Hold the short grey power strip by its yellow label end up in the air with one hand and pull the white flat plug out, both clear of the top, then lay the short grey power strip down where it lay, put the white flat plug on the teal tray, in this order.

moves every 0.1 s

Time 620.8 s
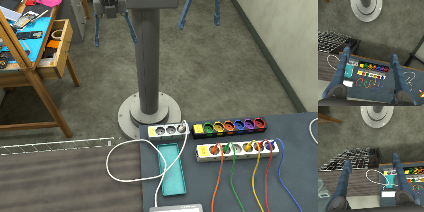C552 R460625423500600500598500520124e377571432 L536614437500600500598500520124e613568464

R500500500500500500493 L500500500500500500487
R502503495501504500500 L500502496499502500500
R506508487502509499487 L500506489496504501475
R511515475503517498500 L500511478493508502500
R515522464505524496493 L500515469490511503466
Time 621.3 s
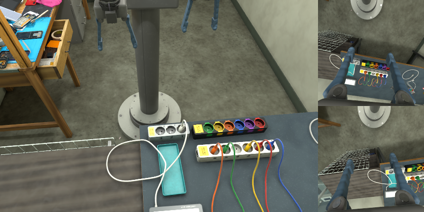C552 R462628419501600502600499509106e378573431 L536616433499600496599502515092e613569464

R519527455506531495500 L500519461488515503500
R522532447507536494494 L500523453485518504487
R525534443507539494500 L500526448483520504500
R526536441507541494493 L500527445481521505487
R526536440507542494500e528538488 L500528443481522505500
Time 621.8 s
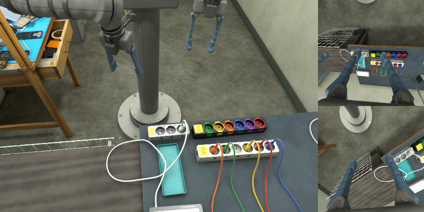C552 R471640398511599510591493460091e386584426 L536625414490597477599507489061e615575465

R526536439506542494494e531538489 L500528443480522505487
R526536439506542494500e533537490 L500528442480522505500
R526536439507542494493e536535492 L500528443480522505487
R526538442507541494500 L499526445481521505500
R525540445506540494500 L499525448482520505500e505520507
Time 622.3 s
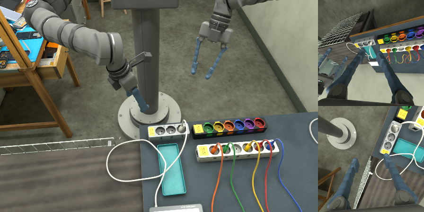C552 R482654375524596511555495417078e400598422 L536636391475588459591506458036e618587468

R525542453505537495500 L498522454483518504500e503496504
R523544463505534495500 L498520460485516504500e499469501
R521542475504529496500 L499516466487513504500e495450498
R517537485503523497500 L500512472490511503500e489442494
R512527493501515498500 L503507479492507502500e487449494
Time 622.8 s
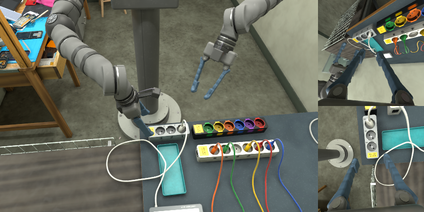C552 R490670363533594506517501401078e413610422 L535644377462578451580501440036e617577468

R508516497 Le490466496
L503501494
hold
hold
L500500500
R500501500500500500484
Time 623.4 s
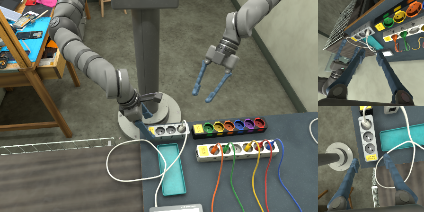C552 R491673362534594504512500401078e414613422 L536645375461577449579500439036e615569467

R503510500
R507519500
R510528501
R511530501
R510527501
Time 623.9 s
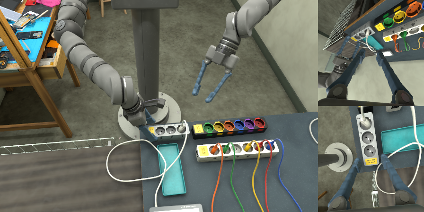C552 R494681363534594505513501401062e418616423 L536645375461577449579500439036e615569467

R508523501
R506515501
hold
hold
R500501500500500500460
R500500500500500500460
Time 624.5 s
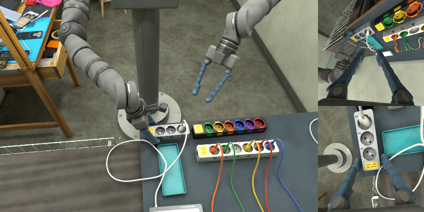C552 R496686363534594505512500401062e421618424 L536644375461577449579500439036e615569467

R500500500500500500460
hold
hold
R500500500500500500460
R500500500500500500490
R500500500500500500490
R500500500500500500490
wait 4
R500493500 L495502498
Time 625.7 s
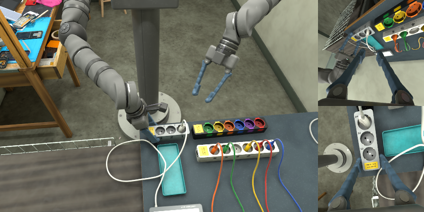C552 R496686363534594505512500401049e421618424 L536645375461577449579500439036e615569467

R500486500 L490505496
R500474499 L484508494
R500466499 L481509493
R500460500 L481509493
R500460500500500499500 L482509493
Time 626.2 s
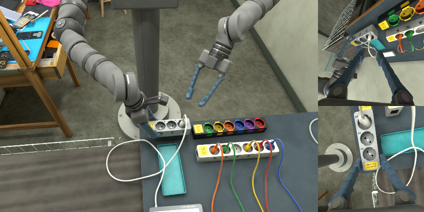C552 R496675363533594504512500401049e419614423 L530647372461577449579500439036e611569462

R500464500 L485508494
R500471500 L487507496
R500481500 L492504497
hold
hold
